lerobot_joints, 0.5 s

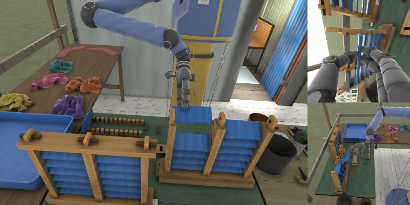R joints 69 52 -89 125 -40 -66 -53, 791 -184 1125, 81 4 -58, -58 -1 -81, 2, tips 0 -12 175, 15 13 177, -15 13 178. Torso joints 928. Base. Camera 1441 -305 1613, -81 -2 -59, -5 100 4
{"j1.pos": 69.2, "j2.pos": 51.8, "j3.pos": -89.3, "j4.pos": 124.7, "j5.pos": -40.2, "j6.pos": -65.9, "j7.pos": -52.9, "grip.pos": 1, "thumb_x.pos": 0.0, "thumb_y.pos": -11.7, "thumb_z.pos": 174.7, "index_x.pos": 15.2, "index_y.pos": 13.1, "index_z.pos": 177.4, "middle_x.pos": -15.2, "middle_y.pos": 12.8, "middle_z.pos": 177.6, "t1.pos": 927.6, "forward.pos": 0.0, "left.pos": 0.0, "turn_left.pos": 0.0}

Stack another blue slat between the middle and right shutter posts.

{"j1.pos": 69.2, "j2.pos": 52.3, "j3.pos": -90.5, "j4.pos": 124.0, "j5.pos": -33.9, "j6.pos": -64.6, "j7.pos": -58.4, "grip.pos": 0, "thumb_x.pos": 0.0, "thumb_y.pos": 5.9, "thumb_z.pos": 166.1, "index_x.pos": 15.2, "index_y.pos": -1.9, "index_z.pos": 171.1, "middle_x.pos": -15.2, "middle_y.pos": -3.1, "middle_z.pos": 171.0, "t1.pos": 927.6, "forward.pos": 0.0, "left.pos": 0.0, "turn_left.pos": 0.0}
